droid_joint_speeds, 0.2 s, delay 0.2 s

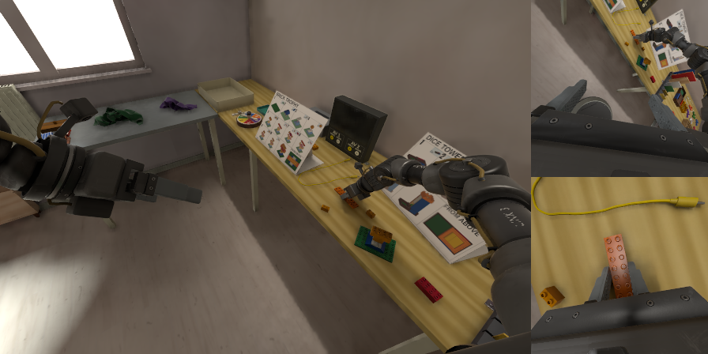R joints 77 42 -119 53 -26 10 -81, 683 -481 16, 44 11 -89, 25 -97 0, 30. L joints 164 29 -147 144 -5 4 -9, 382 98 449, 30 -60 -74, -51 -76 41, 110. Torso joints 774. Base. Camera 132 -15 696, 73 -13 -67, -18 -98 0

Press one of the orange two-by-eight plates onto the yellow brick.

[0.38, 0.15, -0.20, 0.39, -0.14, -0.06, 0.05, 1.00, -0.04, 0.00, -0.01, 0.02, 0.00, -0.05, -0.03, 0.00, 0.014, 0.000, 0.000, 0.00]
